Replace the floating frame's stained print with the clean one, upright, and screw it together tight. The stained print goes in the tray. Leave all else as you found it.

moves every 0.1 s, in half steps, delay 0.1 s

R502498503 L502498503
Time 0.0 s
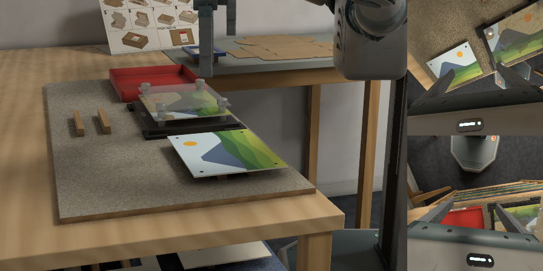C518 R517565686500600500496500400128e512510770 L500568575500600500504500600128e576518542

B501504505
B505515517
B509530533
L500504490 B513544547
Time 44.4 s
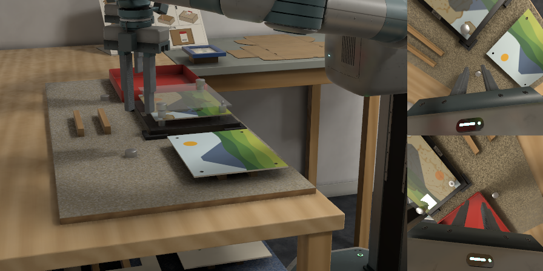C518 R451588664500600500419500559037e488513741 L465588569500600500587500451037e539528527

R607498478500620500500e518456497 L524498562500602500500
R608498475499622498500e519452489 L522498563500604500500
R606498477499622498500e520448483 L522498563500604500500
R606498477499622498500e520446476 L522498563500604500500
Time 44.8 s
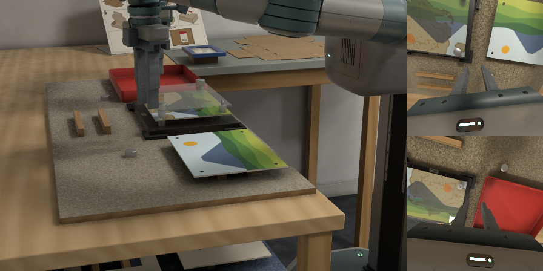C518 R468588660499600500474500596037e492505741 L468588579500600500546500411037e537530529

R607498478499622498500e524442471 L522498563502604499500
R609498477500624497500 L522498563502604499500
R603498479500618497500 L520498559500596500500e478502525
R588498482502600499500 L517498549500580500500
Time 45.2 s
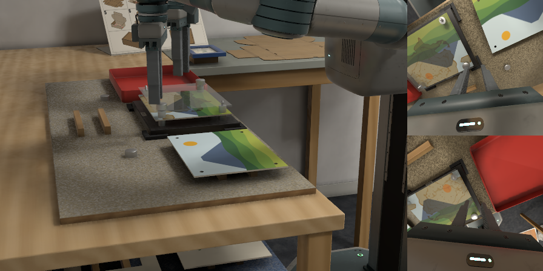C518 R485588656500600500541500591037e496495737 L472588589500600500489500401037e535531532

R565498488500574500500 L513498535500558500500
R540498494500544500500 L509498520500534500500
hold
R507500500
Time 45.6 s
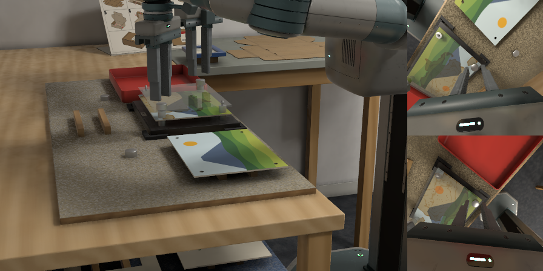C518 R495588653499600500574500568037e500487732 L474588594500600500458500409037e533530534

hold
hold
hold
hold
R501510502500506500497 L501510502500500500497
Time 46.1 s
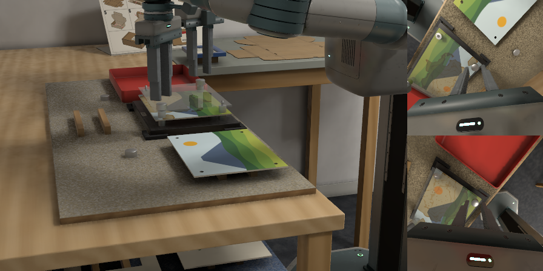C518 R495588653500600500575500567037e500487731 L474588594500600500457500410037e533531534

R501522502500512500495 L501522502500500500495
R503530500500516500500 L501532502
R502530499500516500500 L501532502
R503522500500512500500 L503522500
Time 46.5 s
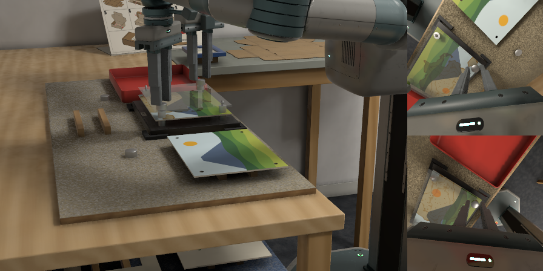C518 R495591653500600500579500562032e499488730 L474592595500600500457500410032e533532534

hold
R503502500
R503498500500500500468 L503498500500500500468
hold
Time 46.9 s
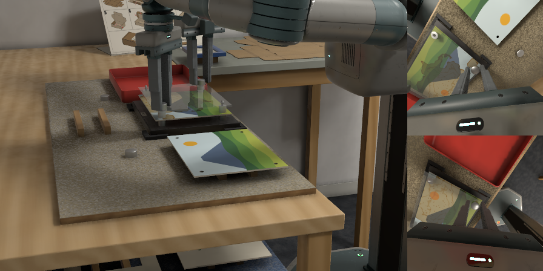C518 R495594653500600500581500559032e498488729 L474594594500600500457500410032e533534534

L501498502
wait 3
R503498500500454500500 L501498502500454500500
R503498500500408500500 L501498502500408500500e500490503
R503498500499370498500 L501498502500370500500
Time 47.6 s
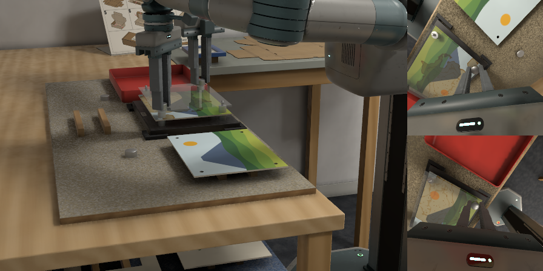C518 R495594653500600500578500562023e498489729 L474594594500600500461500408024e532534534

R503498500499356498500e472550520 L501498502500356500500
R503498500499352498500 L501498502500352500500
R503498500499352498500 L501498502500352500500e501488502
R503498500499352498500 L501498502498352501500
